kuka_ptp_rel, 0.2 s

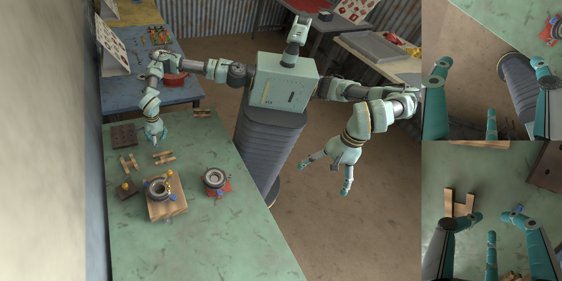R joints 73 96 -79 107 -121 102 -36, 315 -557 59, 0 0 -100, -96 -27 0, 38, tips 0 -27 146, 23 13 147, -23 14 147. L joints 122 18 -101 68 -106 126 -84, 542 108 332, 0 0 -100, 0 -100 0, 142, tips 0 82 147, 71 -41 147, -71 -41 147. Torso joints 342. Base. Camera 1014 -247 928, -66 -4 -75, -15 99 7

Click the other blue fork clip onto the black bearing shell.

R: PTP_REL {A1 -1.00, A2 1.94, A3 -0.66, A4 -2.39, A5 1.74, A6 -2.37, A7 -3.05}
R: GRIP(38.2)
L: PTP_REL {A1 -0.03, A2 -0.01, A3 -0.03, A4 -0.08, A5 0.00, A6 0.00, A7 -0.07}
